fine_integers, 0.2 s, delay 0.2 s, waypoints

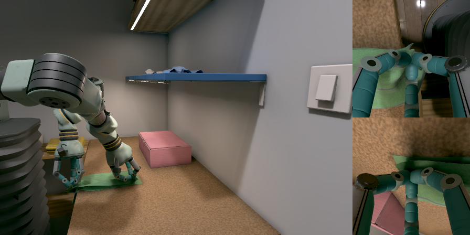R 541 -85 29, 39 24 -89, -74 66 -14, 0, tips 0 -9 143, 6 3 142, -7 5 143. L 337 -84 28, 1 -24 -97, -92 -39 9, 1, tips 0 9 143, 8 -3 143, -7 -3 143. Base. Camera 461 -870 385, 30 94 -17, 95 -31 1
54051,-8472,2899,-11337,24146,757,38,0,-869,14296,645,252,14231,-743,499,14284,33746,-8445,2801,24554,-16085,2138,118,0,938,14271,759,-331,14294,-741,-331,14300,0,0,0

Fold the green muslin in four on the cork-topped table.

54063,-8893,2572,-11372,24223,711,0,0,-423,14130,-80,-31,13899,57,-42,13863,33826,-8937,2379,24510,-16130,2152,0,0,392,13999,-335,215,13663,351,209,13670,81,4,3
